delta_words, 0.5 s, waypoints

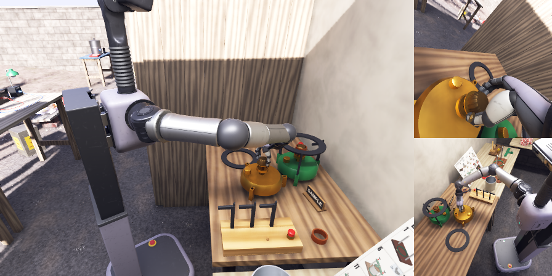R 238 555 817, 0 100 0, -38 0 93, 49, tips 12 9 104, 20 70 105, 5 70 105, -8 34 55. Base. Camera 697, 0 48 88, 100 1 0

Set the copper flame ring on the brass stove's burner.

R right 7 up 42 near 15 ccw 11 open 16t500493500i500507500m500508500r500500501 B500500500
